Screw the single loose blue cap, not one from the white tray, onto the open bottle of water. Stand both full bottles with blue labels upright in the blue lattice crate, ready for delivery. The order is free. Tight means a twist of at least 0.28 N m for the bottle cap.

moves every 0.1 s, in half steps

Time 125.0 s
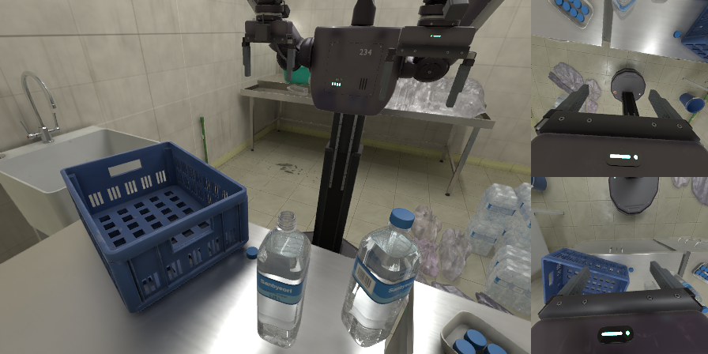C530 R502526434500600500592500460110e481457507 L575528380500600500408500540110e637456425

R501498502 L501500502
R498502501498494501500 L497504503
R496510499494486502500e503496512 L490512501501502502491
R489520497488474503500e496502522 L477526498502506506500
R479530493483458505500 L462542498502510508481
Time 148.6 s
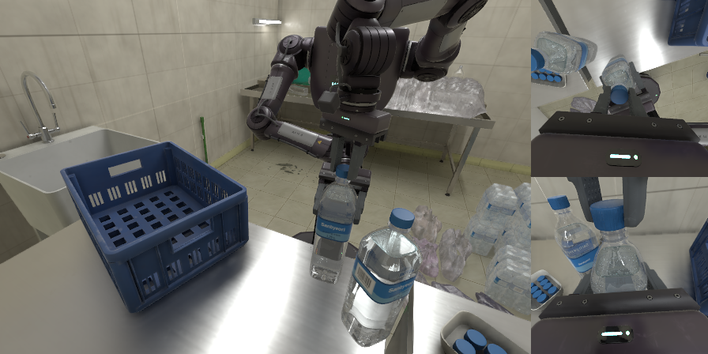C530 R537582356465534413407500537074e499567466 L539559361500600500446500584031e598480412

L501500504498606501500e493496506
L503500503498608501500e494504500
L502500501500608500500e492506500
L502500501498608501500e492506500
L502500499498608501500e494508500
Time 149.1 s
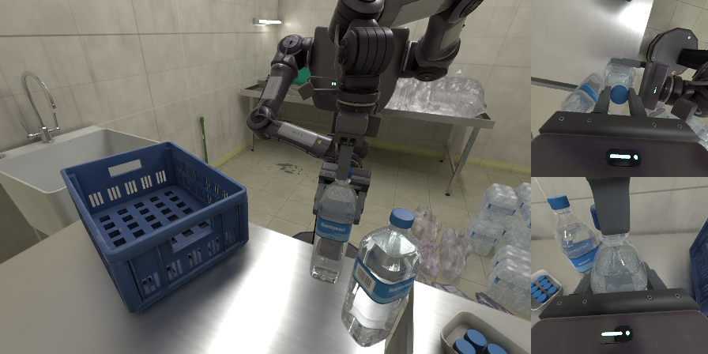C530 R537582356465535413407500537074e499567466 L539559362500600500544500590031e598478413

L502500499498608501500e493510498
L501502498498608501500e495508497
L501502498499608502500e495508497
L501502498499608502500e495508497
L499502498498610501500e493508498
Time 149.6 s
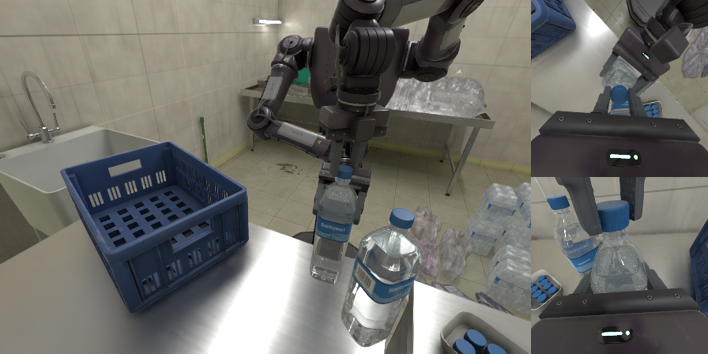C530 R537582356465535413407500537074e499567466 L539559362500600501600500509031e598478413

L499502496499610502500e493508498
L498502499499608502500e495508497
L498502499499608502500e495508497
L496502499499608502500e495508495
L496502499499608502500e497508497
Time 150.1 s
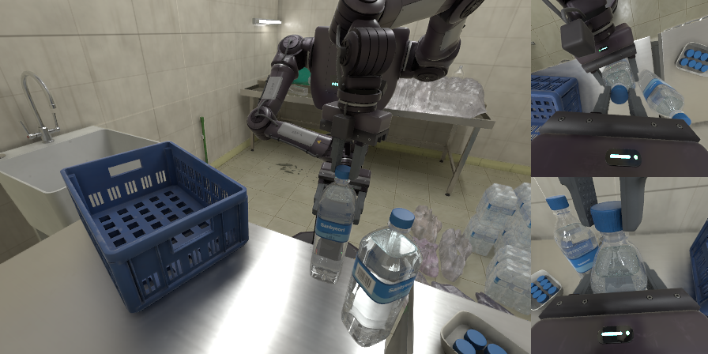C530 R537582356465535413407501537074e499567466 L539559362501600500559500420031e598478413

L496502501501610502500e495510497
L496502501501610502500e493510498
L496502501501608502500e494506500
L495502503501608502500e494506500
L495502503501610502500e494504502
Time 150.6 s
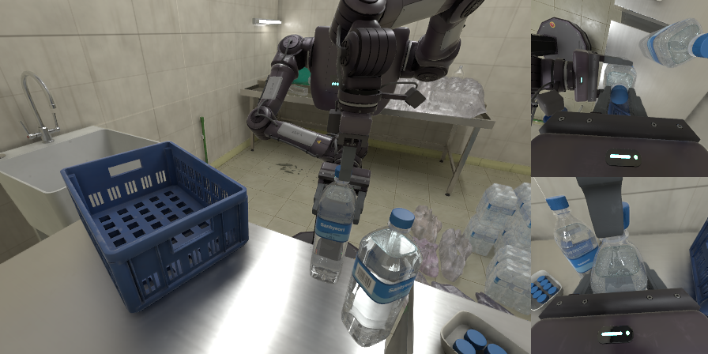C530 R537582356465535413407501537074e499567466 L540559361501600500462500408031e598478413

L495502503501608502500
L495502503501602502500
L497502505500586500500
L497502505500560500500
L497502505501534502500
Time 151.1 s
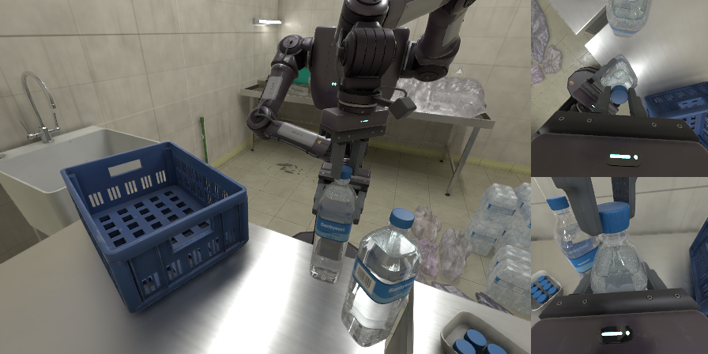C530 R537582356465534413407501537074e499567466 L539559361500600500406500467031e598474416

L497502505500514500500
hold
hold
hold
L498502507501500502515
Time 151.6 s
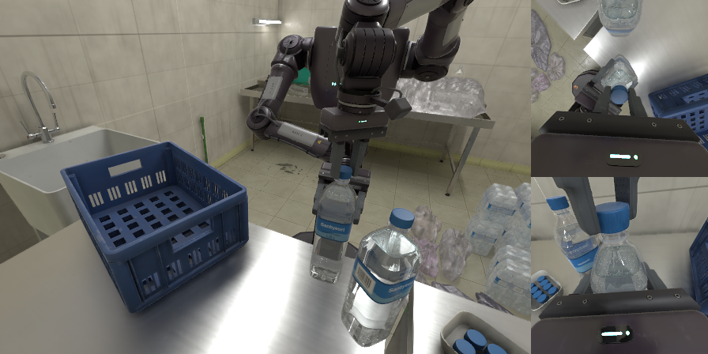C530 R537582356465534413407501537074e499567466 L539559361500600500404500473031e598474416

hold
hold
L497502505500498500500
hold
hold
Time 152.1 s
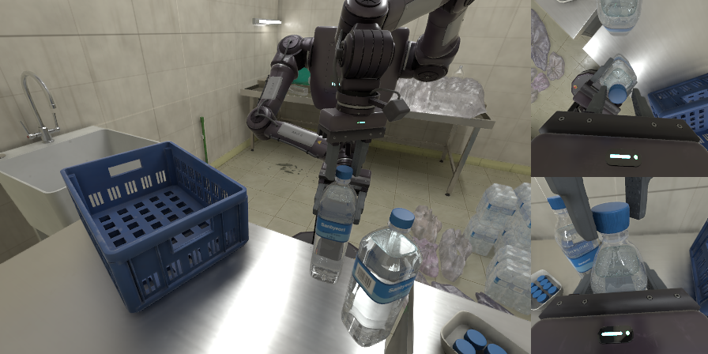C530 R537582356465534413407500537074e499567465 L539560361500600500404500473046e598474416

L503498503500492500500
L501498504500476500500
L501498504500452500500
L502498501500424500500
L501498504500404500500
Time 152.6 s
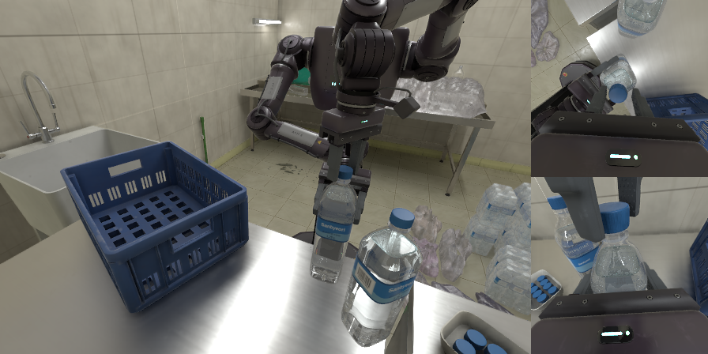C530 R537582356465534413407500537074e499567466 L539560361500600500420500441046e598476414

L501500504500396500500
L501498504500392500500
L503498503500390500500
L503500503500392500500
L503500503500392500500e490518494
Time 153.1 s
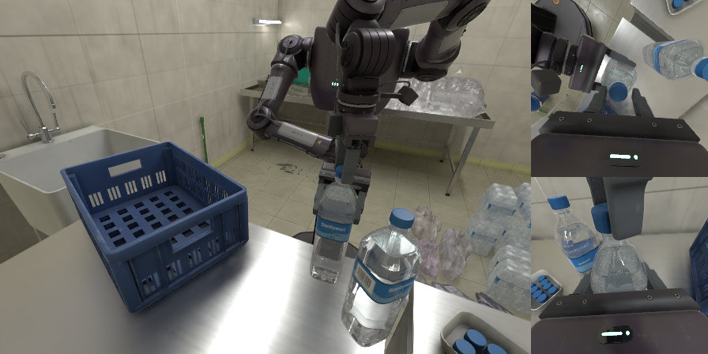C530 R537582356465534413407500537074e499567466 L539559361500600500508500400046e598482410

L503498503500390500500e490506503
L502498506500392500500e491502505
L502498506500390500500e490504503
L501498504500390500500e490508501
L503498503500392500500e490506501
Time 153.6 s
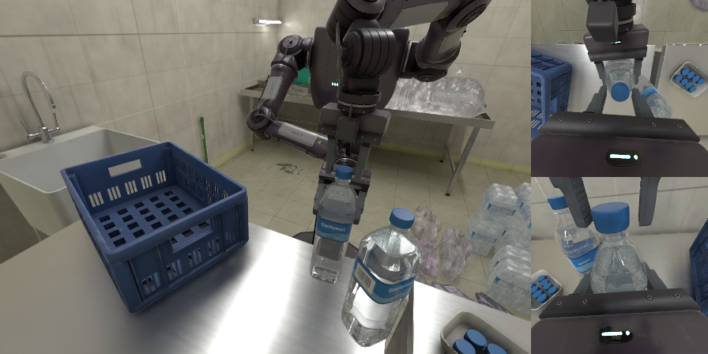C530 R537582356465534413407500537074e499567465 L539559361500600500590500456046e598482410

L503500503500390500500e490506501
L503498503500390500500e490508501
L501498504500390500500e490508501
L501498504500392500500e490506501
L501500504500398500500e490506501
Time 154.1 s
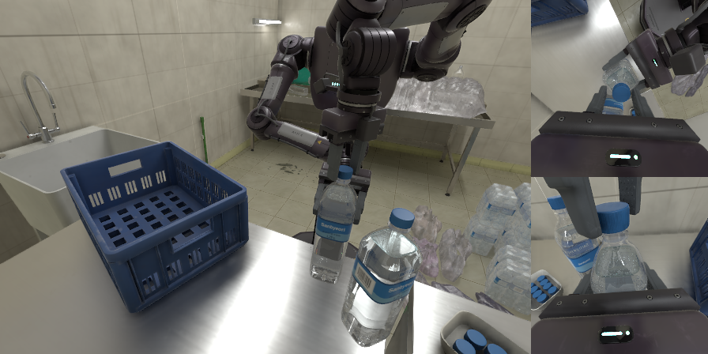C530 R537582356465534413407500537074e499567466 L539559361500600500584500555046e598482410

L503500503500414500500e490506503
L503500503500440500500
L503498505500466500500e490504503
L503498505500486500500
hold
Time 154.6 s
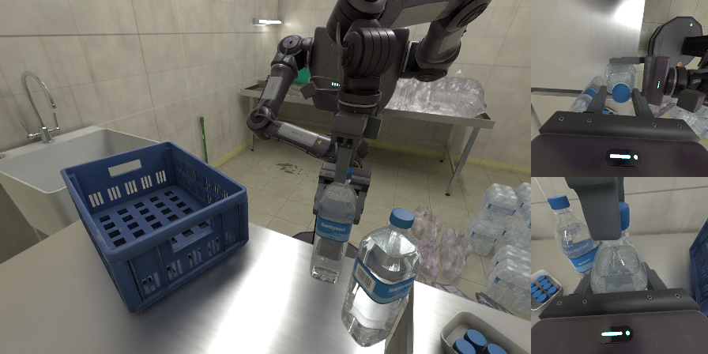C530 R537582356465534413407500537074e499567465 L539559361500600500547500588046e598481410

L501500504500500500500
L501500504500500500460
L501500504500500500460
L503498503500500500460
hold
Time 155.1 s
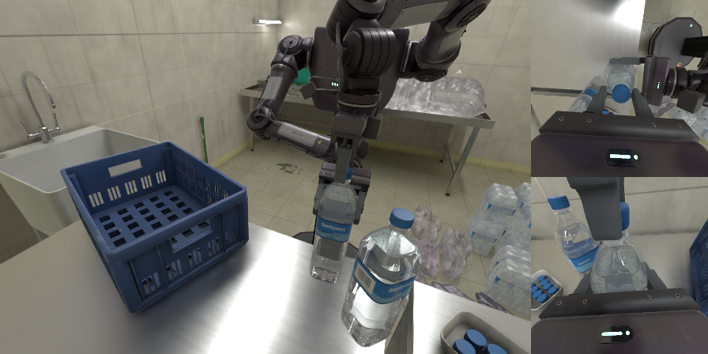C530 R537582356465534413407500537074e499567465 L539559361500600500547500588046e598482410

hold
L501498504500500500463
hold
hold
L500500500498508501500
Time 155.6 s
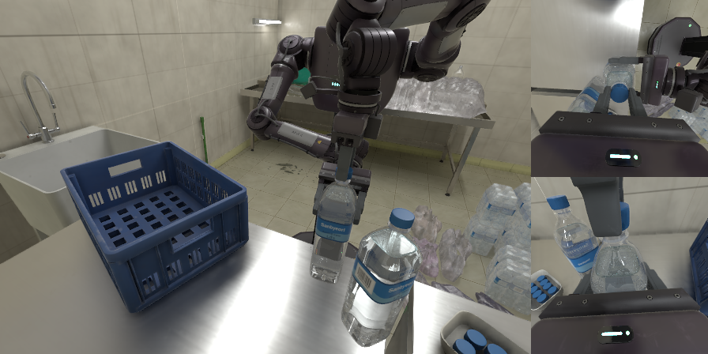C530 R537582356465535413407500537074e499567466 L539559361500600501547499588031e598482410

L500500500498524501500
L500500500498548501500
L500500500498576501500
L500500500498596501500
L500500500498606501500e493498504
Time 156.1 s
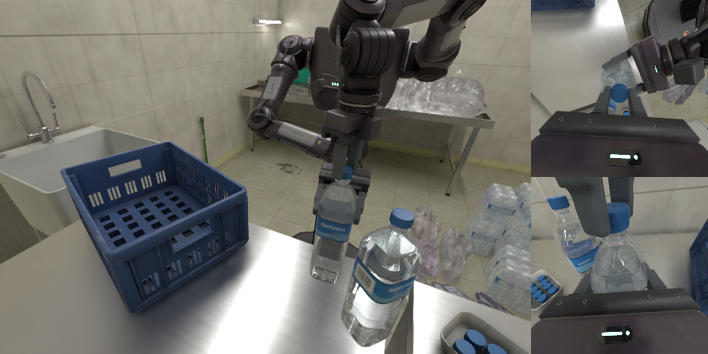C530 R537582356465535413407500537074e499567466 L539559361500600501586500551031e598479412

L500500500498610501500e494508500
L500500500498610501500e493508498
L498500501498610501500e494508500
L498500501499612502500e493506498
L500502500498612501500e494506500
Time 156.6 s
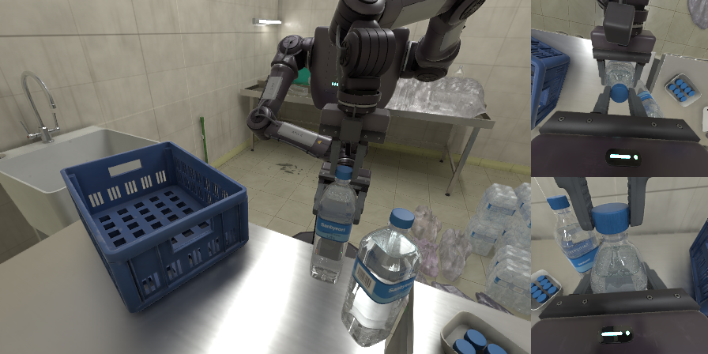C530 R537582356465535413407500537074e499567466 L539559361500600500588500452031e598479412

L500502500498610501500e494504500
L498502501498610501500e494506500
L498502501501612502500e494508500
L498502501501610502500e494508500
L498502501498604501500e493508498
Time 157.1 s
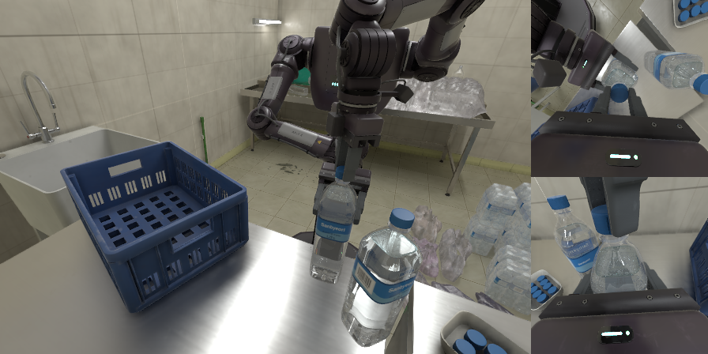C530 R537582356465535413407500537074e499567466 L539559361500600500505500400031e598478412

L498502501498588501500e493510498
L500502500501564502500
L502502499500542500500
L504502499498522501500
L504502499
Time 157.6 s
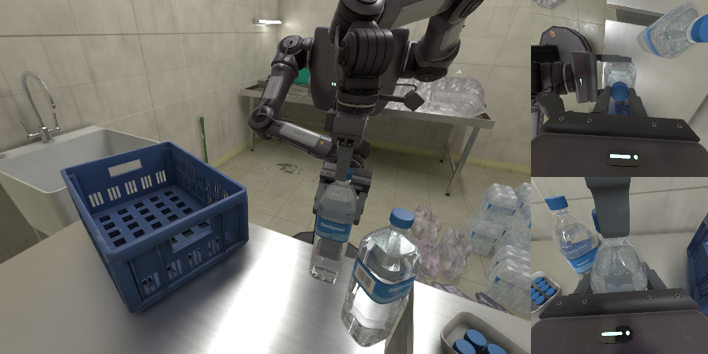C530 R537582356463534414408500539074e500566464 L539559362500600500459500409031e598478413

hold
hold
L504502499498508501525
hold
hold
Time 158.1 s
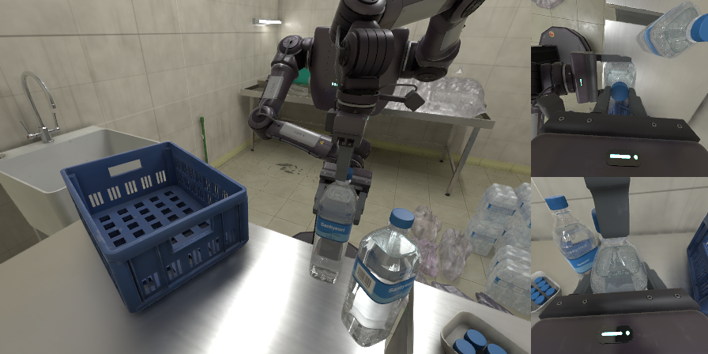C530 R537581356463534414408499539074e500566464 L539559362499600500458500409031e598478412

hold
hold
hold
L503492503
L503484503
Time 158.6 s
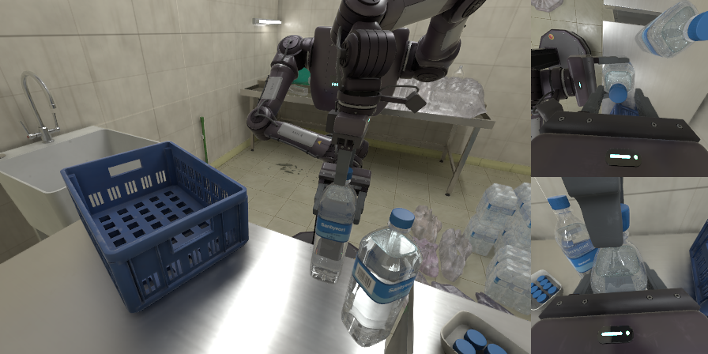C530 R537582356465534413407500537074e499567465 L539559361499600500456500410056e599478413

L504474499501498502500
L510466491500496506500
L519460478500494515500
L529456467500492523500
R497496505 L536462455500486531500e588508464
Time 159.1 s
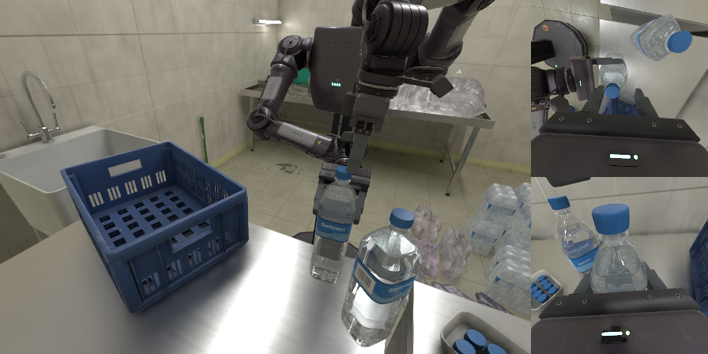C530 R537582356465534413407500537074e499567465 L543550356489599499460495408056e608474411

R493488504 L540474448500482539500
R482472503 L543488445501478543500
R469452500 L540498448504474546500
R459430501e462480504 L538502455507474548500
R447418504e457480510 L535506460511474549500
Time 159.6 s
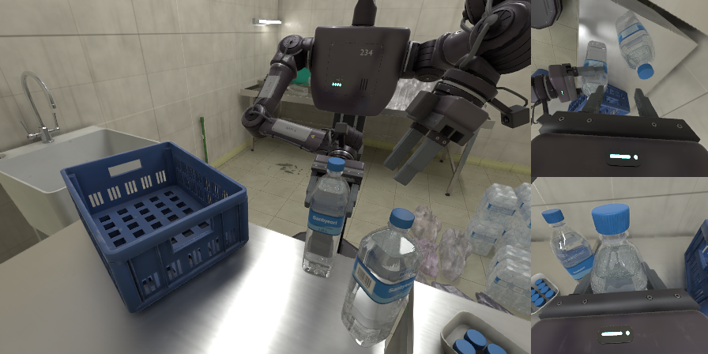C530 R531575356465535413407500537074e493565467 L553548340451587496485486402056e641485402

R439410504 L531508463512474546500
R435408503 L529510463512476544500
R434408501e478500518 L526510466511480541500
R436410501e489502513 L524508473509484535500
R436408501e502508508 L518504483507490525500
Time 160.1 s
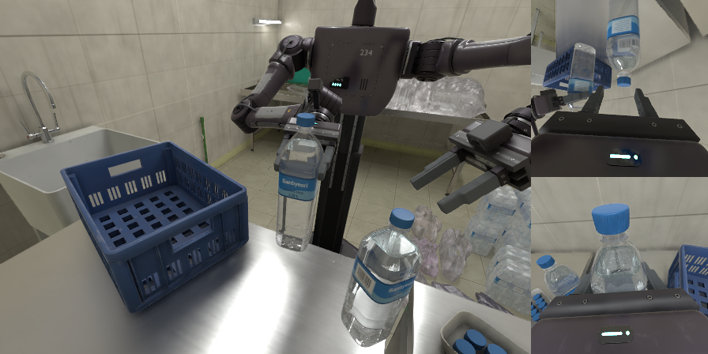C530 R514552355465535413407499537074e485563472 L561551329422562490509496400056e660502402

R435408503e507508502 L510500491505494517500
R432414508 L506498498503496510500
R429422513496504499500
R424434518498506499500e503500497 L500498506
R418448526498510501500e497500503
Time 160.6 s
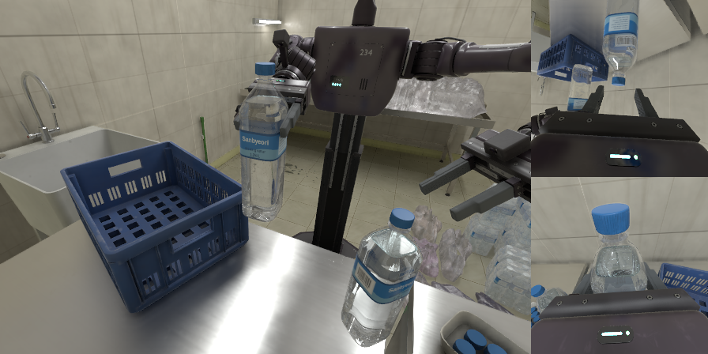C530 R495533356463535414408500539074e487565473 L563551327417555489513500401056e663506403

R412464536498512501500e492506515
R409478545498514499500e486508525
R404486551498516499500e485508529
R402490553498518501500e483508529
R402490553498518501500
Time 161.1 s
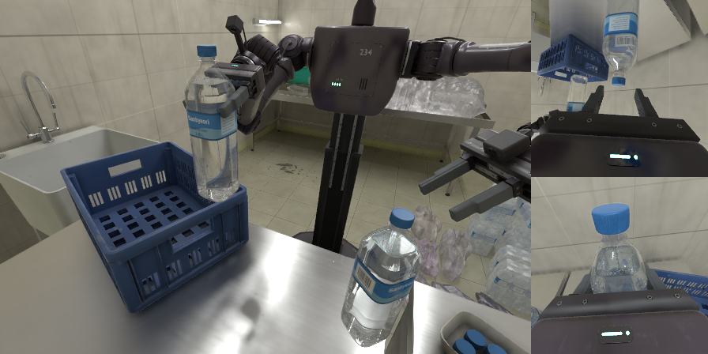C530 R469528366452534419414500551074e483568480 L563551328418556489513500401056e663506403

R404490553500518500500
R406492552500518500500
R406490552498518501500
R406492552498516501500
R407490554499516498500
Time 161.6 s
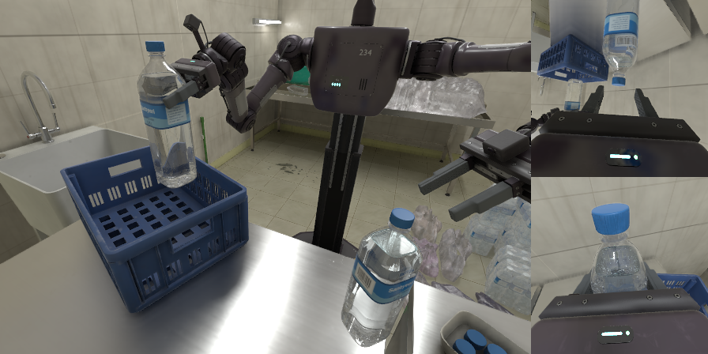C530 R442528379439534428423500564074e479569488 L563551328418556489513500401056e663506403

R409492554499518498500
R408490552498518501500
R414498550500516500500
R423508546500514500500
R440524537498512501500
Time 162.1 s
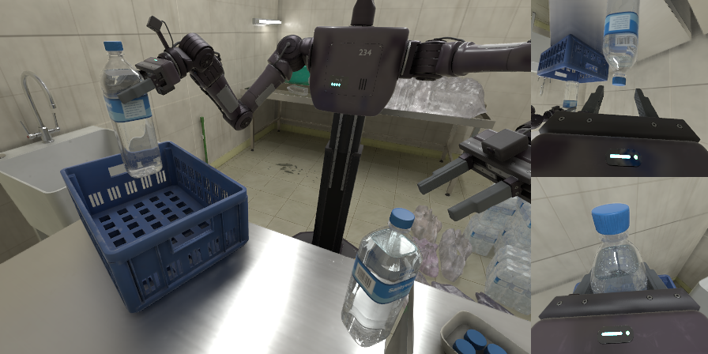C530 R417529392429534438434500575074e475568494 L563551328418556489513500401056e663506403

R456542528500510500500
R477562521e501510535
R493580512500502500500e506516538
R502592506e507514540
R505596503e505510534
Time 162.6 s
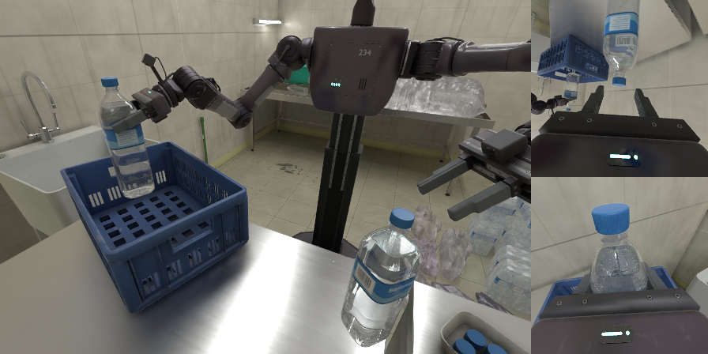C530 R409550396426533441438500578074e475571506 L563551328418556489513500401056e663506403

R505590505e507508525
R507586504e507510517 L503498503
R507574504e506508509
R505560505e507506502
R505540505
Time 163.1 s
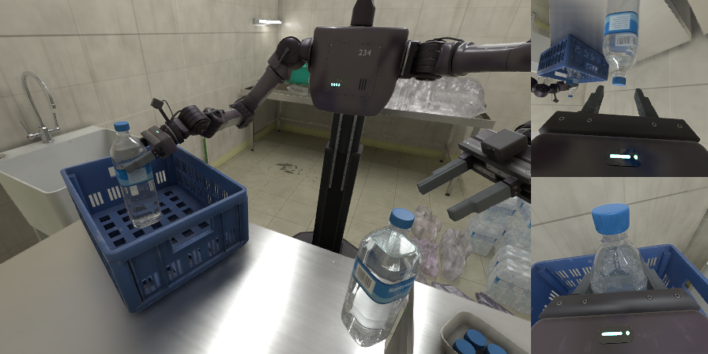C530 R409574396426534441438500578074e477574513 L562551328418556489513500401056e663506403

R505524505
R507510502
R505502503
hold
hold
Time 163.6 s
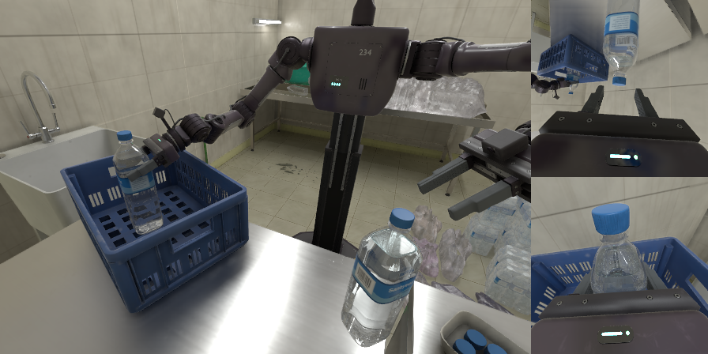C530 R410578396426534441438500578074e478574513 L563551328418556489513500401056e663506403

hold
R503500503
hold
hold
L505498503
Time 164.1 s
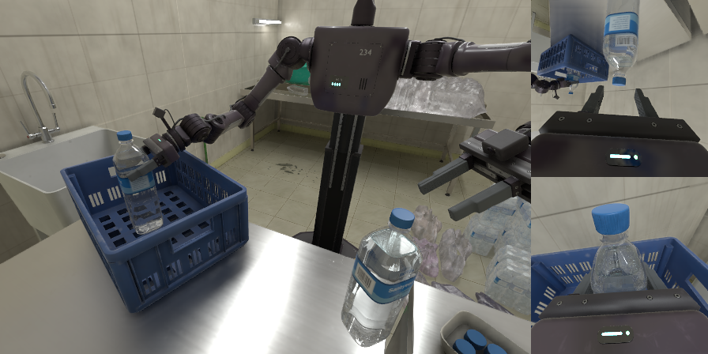C530 R410578396426534441438500578074e478574513 L563551328418556489513500401056e663506403

hold
hold
L501496502
hold
R502504501500500500536 L499498502
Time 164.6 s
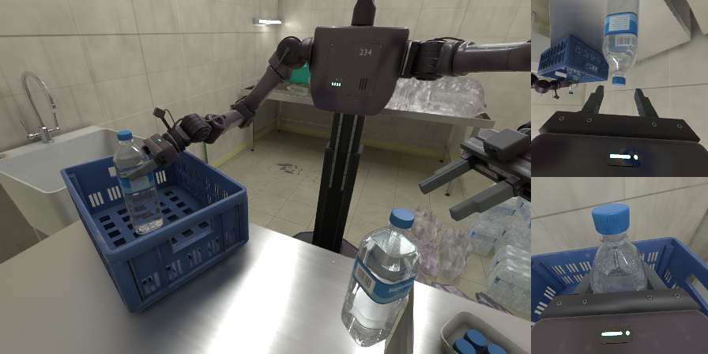C530 R410578396426534441438500578074e478574513 L563551328418556489513500401056e663506403

L497502503
L488508501
L479514499
L470518498
L465522499
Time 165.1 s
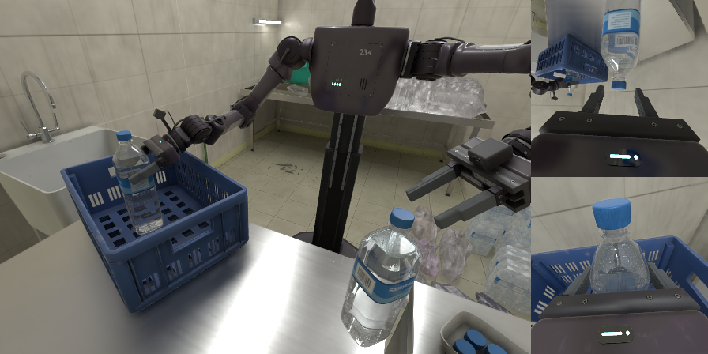C530 R410579395426534441438500578104e478574513 L558555327418556490512500401056e659507401

R501496504 L465522499
L471520500
L478514502
L486508502
R505496505 L494504502500500500460
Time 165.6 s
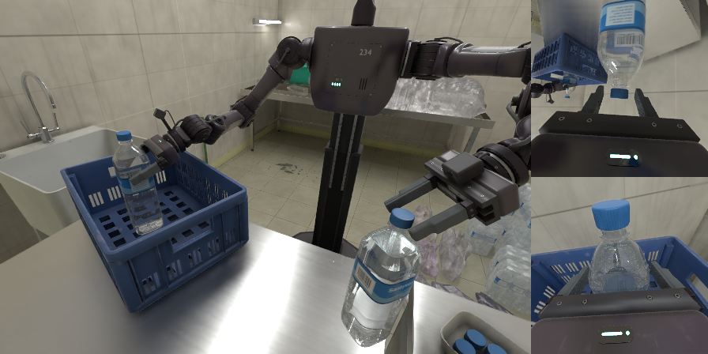C530 R410579396426534441438500578110e478574513 L551559326418556490512500401056e654510399

R511494511 L499500502500500500460
R524490520 L501498502500500500460
R537484529
R548480539 L503498503500500500460
R556476547e507500540 L503498503500500500469
